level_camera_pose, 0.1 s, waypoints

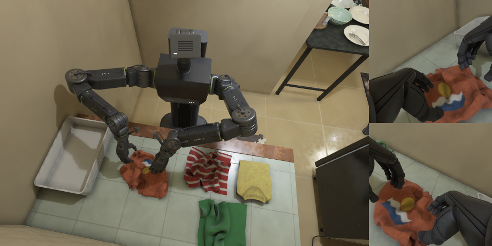R -228 952 319, 31 95 4, -25 12 -96, 43, tips 12 12 104, 18 67 106, 3 67 105, -10 67 102, -23 69 91. L -123 953 281, -28 94 20, 40 -8 91, 43, tips 13 -12 105, 18 -67 105, 3 -67 105, -11 -67 102, -23 -69 92. Base. Camera 1909, 2 89 46, 100 -2 0
R443738330531595504475512404043t500500500i500500500m500500500r500500500l500500500 L469738320472594520540492591043t500500500i500500500m500500500r500500500l500500500 B500500500

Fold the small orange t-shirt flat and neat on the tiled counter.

R439737326530595509470518406043t500499500r499500500 L470737312479595524538485591043t500501500r501500499l501500500
